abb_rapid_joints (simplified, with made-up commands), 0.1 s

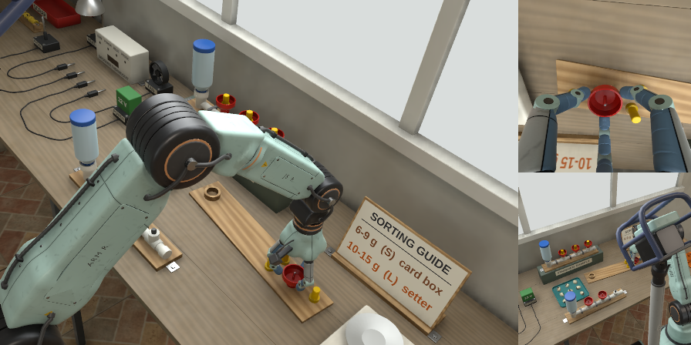R joints 5 25 93 1 50 -76, 503 -50 46, 1 0 -100, 35 94 0, 50, tips 0 -32 147, 29 17 147, -28 16 147. Torso joints 161. Base. Camera -85 -510 927, 53 56 -64, 79 -60 12
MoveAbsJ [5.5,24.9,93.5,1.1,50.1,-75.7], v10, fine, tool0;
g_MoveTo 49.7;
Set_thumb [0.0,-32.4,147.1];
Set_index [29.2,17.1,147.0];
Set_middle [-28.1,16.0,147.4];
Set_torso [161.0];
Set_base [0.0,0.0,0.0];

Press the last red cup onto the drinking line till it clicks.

MoveAbsJ [5.4,24.8,93.5,1.0,50.2,-75.6], v10, fine, tool0;
g_MoveTo 31.2;
Set_thumb [0.0,-10.2,138.1];
Set_index [2.4,1.0,133.9];
Set_middle [-1.4,0.8,133.2];
Set_base [-0.1,0.0,0.0];
